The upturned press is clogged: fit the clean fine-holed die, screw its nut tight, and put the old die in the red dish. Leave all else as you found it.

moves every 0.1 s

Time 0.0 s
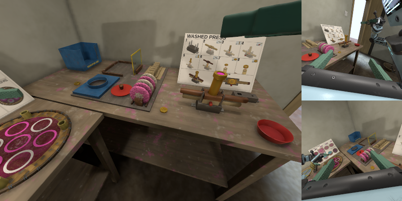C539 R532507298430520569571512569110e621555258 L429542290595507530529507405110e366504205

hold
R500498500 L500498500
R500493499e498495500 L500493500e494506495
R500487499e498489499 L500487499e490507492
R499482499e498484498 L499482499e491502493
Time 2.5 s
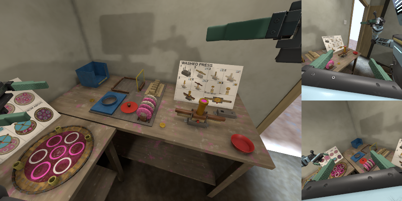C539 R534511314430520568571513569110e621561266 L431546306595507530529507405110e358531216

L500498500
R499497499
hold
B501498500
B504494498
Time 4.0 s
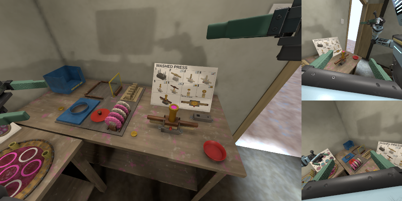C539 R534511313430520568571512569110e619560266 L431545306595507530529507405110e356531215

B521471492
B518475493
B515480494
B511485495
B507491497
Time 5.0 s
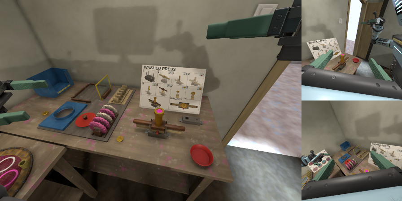C539 R534511313430520568571512569110e621560267 L431545306595507530529507405110e358531216

hold
hold
hold
R502505502499501499460 L504502502503500503466
R506512504497502498460 L510505505506501507500
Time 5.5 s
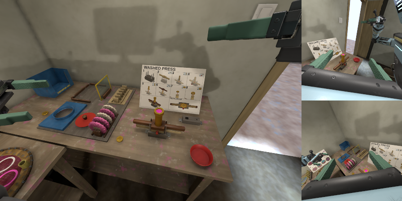C539 R535512314431522569572512568095e621560266 L432546306595509530529511405103e358531217

R510522507494503496460 L517510509511502512500
R513531510491504495467 L523514512516503517500
R516539513489506494500 L529517515520505521500
R518542513489507493500 L532519517521507523500
R518539512490506493500 L530517515519508522500
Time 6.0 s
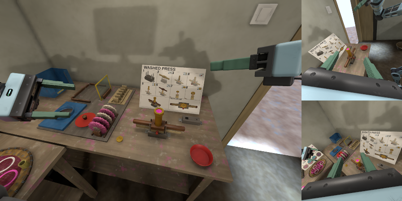C539 R543531320441541570580515558054e625564261 L447555314590534527508548413076e356534232

R516534511491505494500 L526514513517509519500
R514532510492505494500 L523513512516509517500
R514531509492506494500 L521514512515509517500
R514531509492506495500 L521514513514510517500e515552550
R515533510491506494500 L524515515514511518500
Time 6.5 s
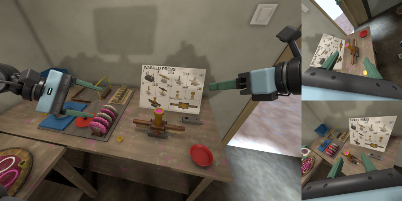C539 R551549326454557568587514547054e627568258 L460563321580555524473568432076e360555257

R518538512490507493500 L529517516516514520500
R520544513489508493500 L532520517517518523500
R521544513489508492500 L533519517517521524500
R522544513490509491500 L533519517516522523500
R521544513490509492500 L533519517514524522500
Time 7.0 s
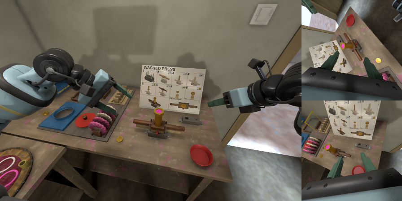C539 R562573334474576560595508531054e627571256 L477573331559579518426561473076e383568288

R520542512490509492500 L532519517512525522500
R518537511491508493500 L532518517511526522500
R515531508493506494500 L532518516509527521500
R511522505495504495500 L532518516507528520500
R506513503497503497500 L531518517506528519500
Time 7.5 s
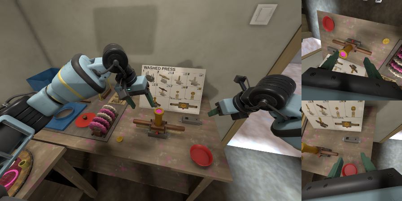C539 R570590339490585551598500519054e624574258 L494583341530595508407526526076e411563306

R502505502 L531517517504529519500
L530517516502529518500
L527515514500526515500e549477508
L522512512499521512500e542479504
L515507509499515508500
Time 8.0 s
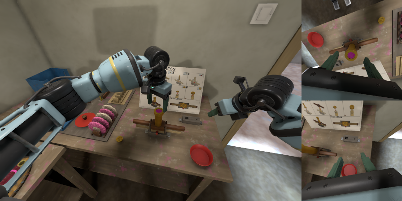C539 R570590339491586551598500518054e624574258 L508590348503600501426502567076e439552312

R500499500 L509504505499509505500
L504503502500504502500
hold
hold
hold
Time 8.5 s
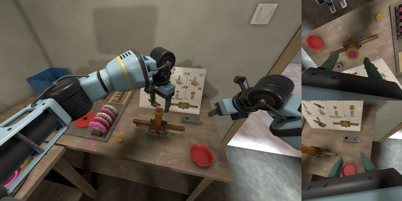C539 R570590339491586551598500518054e624574258 L510591349500600500430500572076e445551312

hold
L500505502500503500486
L500510503500506500500
L500518503500508500500
L500523503500508500500
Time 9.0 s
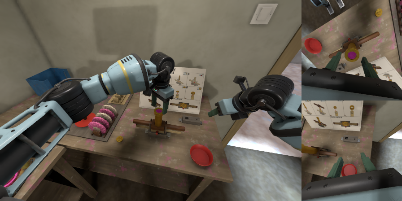C539 R570590339491586551598500518054e624574258 L510597350500600500437500578062e445553312

L500521502500505500500
L500513501
L500507500
hold
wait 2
L500501499
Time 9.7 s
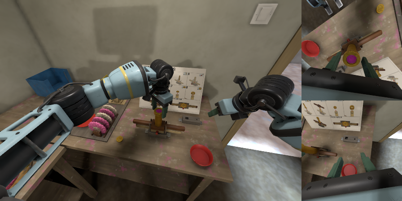C539 R570590339491586551598500518054e624574258 L510602351500600500440500580062e445556312

L500501499500500500472
L500501499
hold
hold
L500501500500497500500
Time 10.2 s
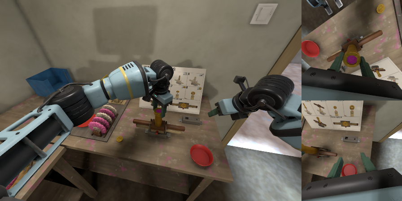C539 R570590339491586551598500518054e624574258 L510603351500600500440500580048e445556312

L500500500500479500500
L500500500500459500500
L500500500499450500500
L500500500499448500500
L500500499499448500500
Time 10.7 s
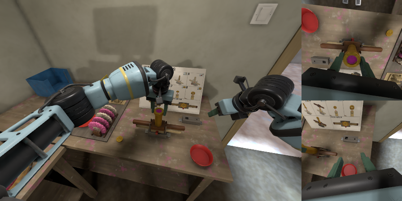C539 R570590339491586551598500518054e624574258 L510603351500600500402500521048e445557311

L500500499500449500500
L500500499499449500500
L500500500499449499500
L500500500500449499500e501508499
L500500500500449500500
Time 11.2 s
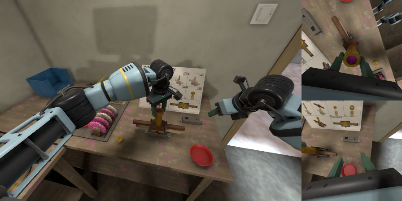C539 R570590339491586551598500518054e624574258 L510603351500600500428500431048e445560311

L500500500499449500500
L500500500499449499500
L500501499500449500500
L500501499500449500500
L500500500499449500500
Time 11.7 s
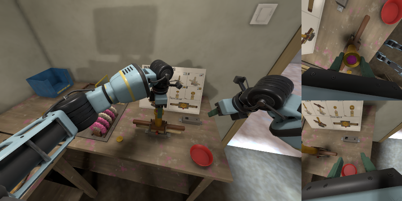C539 R570590339491586551598500518054e624574258 L510603351500600500516500401048e446562311

L500500500499449500500e500499500
L500500500499449500500
L500500500499449500500
L500501499499449500500
L500501499499449499500e498498501
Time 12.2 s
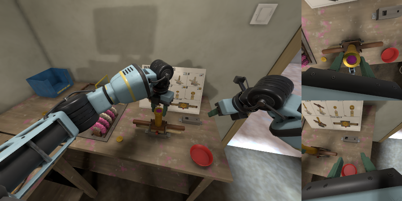C539 R570590339491586551598500518054e624574258 L510603351500600500591501458048e446563311

L500500500499449499500
L500501500499449499500
L501501500499449500500
L501501500499449500500e499499500
L500500500500448499500
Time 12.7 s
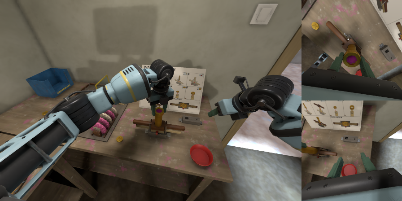C539 R570590339491586551598500518054e624574258 L510602351499600500586501552048e447562311

L500500500500449499500e498500500
R500499500 L500500500500449499500
L500501500500449500500
L500501500500449500500
L500501500499452499500
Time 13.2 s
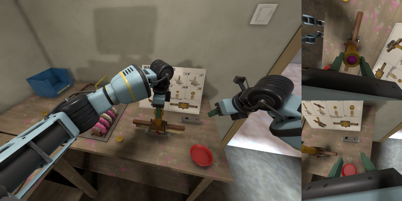C539 R570590339491586551598500518054e624574258 L510602351500600500505500600048e447564310

L500501500499470500500
L500501500500490500500
hold
hold
L500501500500500500510
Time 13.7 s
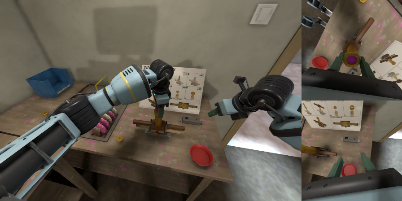C539 R570590339491586551598500518054e624574258 L510602351500600500479500598048e447565310

L500501500500500500508
hold
hold
L500499500500504500500
L500499500500524500500
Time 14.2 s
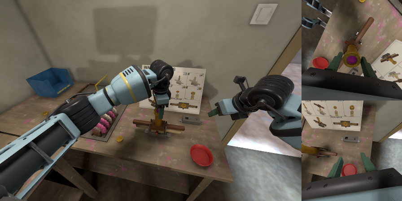C539 R570590339491586551598500518054e624574258 L510603351500600500486500599056e447565310

L500500500500544500500
L500500500500552500500
L500500500500554500500
L500500500501555499500
L500500500501555500500
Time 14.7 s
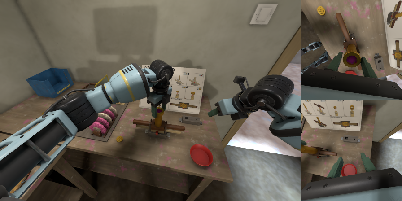C539 R570590339491586551598500518054e624574258 L510603351500600500576500565056e446562311

L500500500501554500500
L500500500500554500500
L500500500500554500500
L500500500500555500500
L500500500500555500500
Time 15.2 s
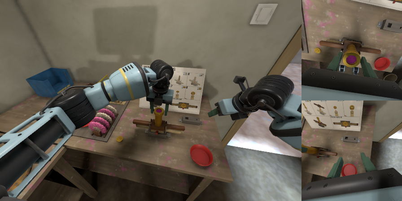C539 R570590339491586551598500518054e624574258 L510603351500600500595500468056e445559311

L500500501501554500500
L500499500501554499500
L500500500500554500500
L500500500500554500500
L500500500500555500500
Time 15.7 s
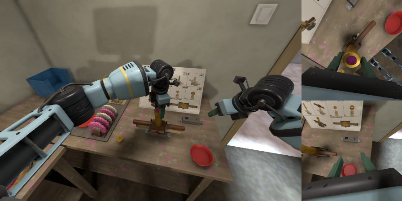C539 R570590339491586551598500518054e624574258 L510603351500600500520500402056e445557312

L500500500501555500500
L500500500501554500500
L500500500500554500500
L500500500500555500500
L500500500500554500500
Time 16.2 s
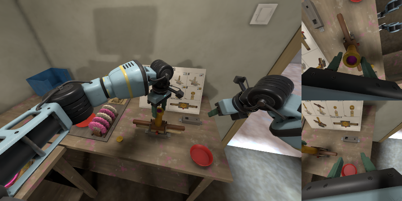C539 R570590339491586551598500518054e624574258 L510603351500600500426500433056e444555312

L500500500500550500500
L500500500500531500500
L500500500500511500500
hold
L500500500500500500478
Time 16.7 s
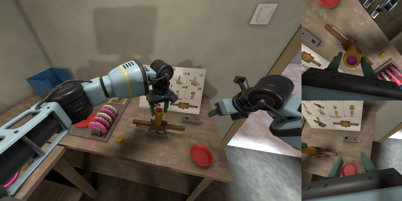C539 R570590339491586551598500518054e624574258 L510603351500600500406500466056e444554312

hold
hold
hold
L500500500500496500500
L500500500500477500500
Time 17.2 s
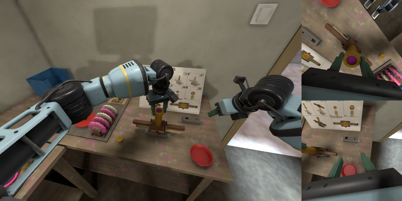C539 R570590339491586551598500518054e624574258 L510603351500600500409500459048e444554312

L500500500500456500500
L500500500500447500500
L500500500499446500500
L500500500499446500500
L500500500499445500500e501506499
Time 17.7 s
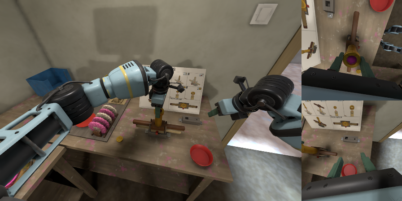C539 R570590339491586551598500518054e624574258 L510603351500600500485500401048e444555312

L500500499499445500500
L500500499499445500500
L500500499499446500500
L500500499499446499500
L500500499499445499500
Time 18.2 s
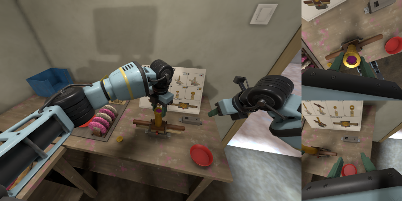C539 R570590339491586551598500518054e624574258 L510602351500600501577501437048e445558311

L500500500499445499500
L501500500499445499500
L501500500499446499500
L501500500499446499500
L501500500499446499500
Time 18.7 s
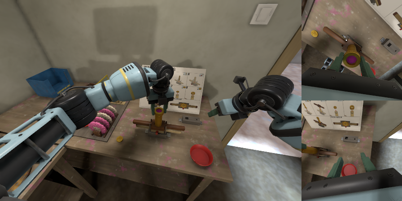C539 R570590339491586551598500518054e624574258 L510602351499600500594501535048e446559311

L501500500500446499500
L500500500500445499500e500509499
L500500500500445499500
L500500500500446500500
L500500500500446500500
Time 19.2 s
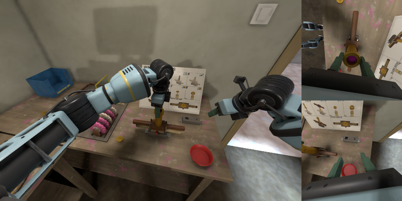C539 R570590339491586551598500518054e624574258 L510602351500600500517500598048e446563311

L500500500500449500500
L500500500500468500500
hold
hold
L500500500500500500500
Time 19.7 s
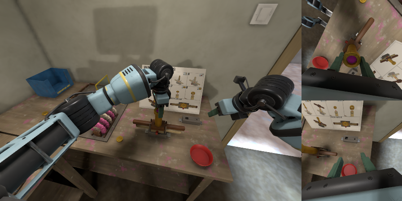C539 R570590339491586551598500518054e624574258 L510602351500600500479500598048e447564310

L500500500500500500510
L500500500500500500508
hold
hold
L500500500500504500500
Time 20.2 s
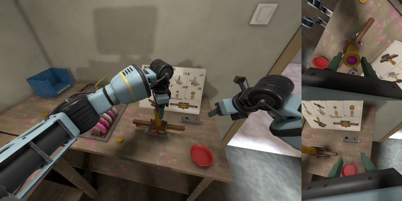C539 R570590339491586551598500518054e624574258 L510602351500600500480500598057e447564310

L500500500500523500500
L500500500501543500500
L500500500501553500500
L500500500500554500500
L500500500500554500500
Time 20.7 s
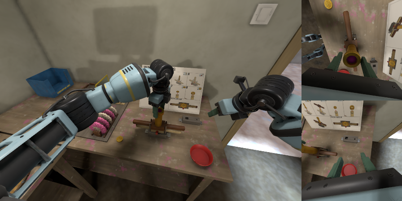C539 R570590339491586551598500518054e624574258 L510602351500600500560500580056e446562311

L500500500501555500500
L500499500501555500500
L500499500500554500500
L500500500500554500500
L500500500500554500500
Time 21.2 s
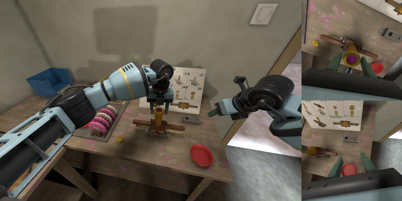C539 R570590339491586551598500518054e624574258 L510602350500600500599500488056e445559311

L500500500501554500500
L500500500501555499500
L500500500500555500500
L500500501500554500500
L501500500500554500500
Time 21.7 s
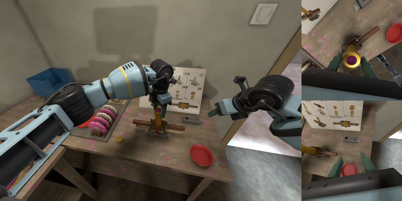C539 R570590339491586551598500518054e624574258 L510602351500600500540500408056e445557312

L500500500501554500500
L500500500501555500500
L499500500500555500500
L500500500500554500500
L500500500500554500500
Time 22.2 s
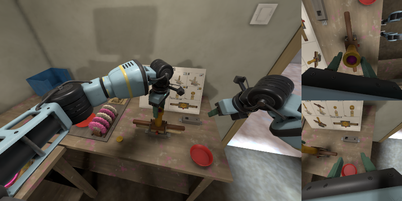C539 R570590339491586551598500518054e624574258 L510602351500600500441500419056e444555312

L500500500500554500500
L500500500500550500500
L500500500500532500500
hold
hold
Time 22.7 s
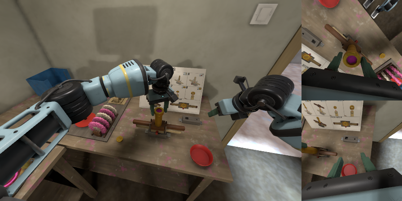C539 R570590339491586551598500518054e624574258 L510602351500600500406500466056e444554312

L500500500500500500478
hold
hold
hold
L500500500500496500500
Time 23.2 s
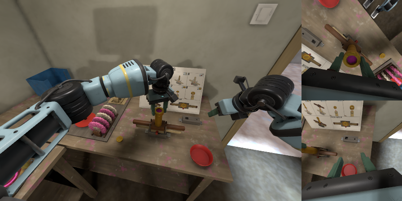C539 R570590339491586551598500518054e624574258 L510602351500600500406500465049e444554312

L500500500500477500500
L500500500500456500500
L500500500500447500500
L500500500500446500500
L500500500500445500500
